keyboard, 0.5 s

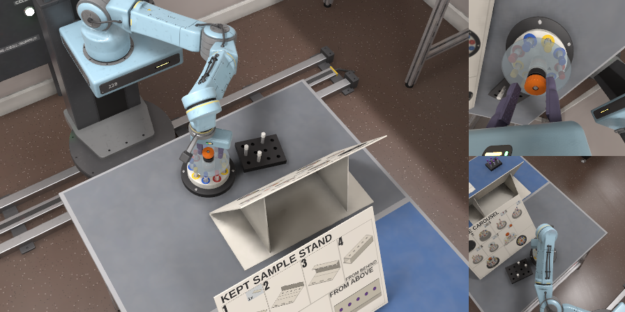R -47 1334 941, 0 100 0, -98 0 22, 44. Camera 1445, 2 82 57, 100 -3 0

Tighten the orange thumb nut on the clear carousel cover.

> a5 r22 w2 k1 q1 z28
